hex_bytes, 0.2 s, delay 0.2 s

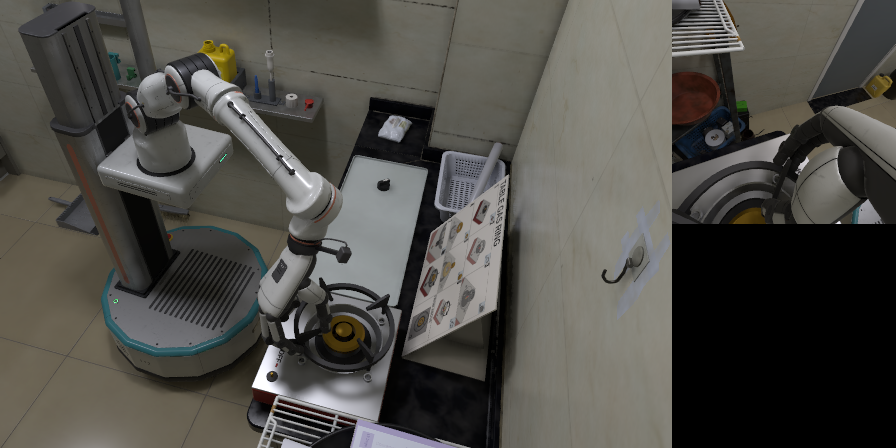R -28 899 561, 37 92 -13, -83 26 -48, 48, tips 23 32 177, 34 100 178, 9 102 178, -15 61 79, -31 60 72. Camera 1060, 2 71 70, 100 -3 0

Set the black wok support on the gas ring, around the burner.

7F8804812800800800C347EC7FE802800800800800800800800800800800800800
